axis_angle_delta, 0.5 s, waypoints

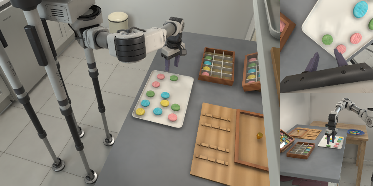R 595 135 60, 1 0 -100, -58 -82 -1, 49. Base. Camera 738 -783 758, -24 68 -69, 95 31 -2

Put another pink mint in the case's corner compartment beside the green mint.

position: -3.9 -4.2 -1.8; rotation: 0.01 0.04 -1.00 9.1
base: 0.0 0.0 0.0
